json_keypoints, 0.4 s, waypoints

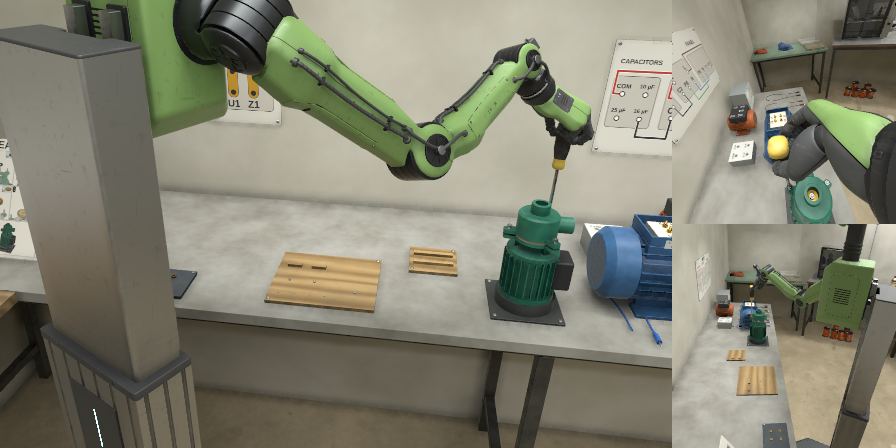R 690 -450 384, 60 15 -79, 13 -99 -9, 26, tips 14 26 124, 24 66 125, 6 67 125, -11 43 55. Base. Camera -530 -760 767, 72 52 -46, 60 -80 2
{"arm": {"points": [618.7, -468.8, 478.5, 687.1, -427.7, 386.0, 693.2, -473.0, 381.8], "thumb": [13.9, 25.9, 124.0], "index": [24.4, 66.4, 125.2], "middle": [5.6, 67.3, 124.9], "ring": [-10.6, 43.2, 55.4]}, "base": [0.0, 0.0, 0.000]}

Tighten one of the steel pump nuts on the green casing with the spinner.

{"arm": {"points": [628.4, -470.1, 483.2, 687.6, -426.5, 385.4, 695.1, -472.9, 380.7], "thumb": [13.9, 24.8, 124.0], "index": [24.4, 67.6, 125.3], "middle": [5.6, 69.3, 124.9], "ring": [-9.7, 42.3, 56.2]}}
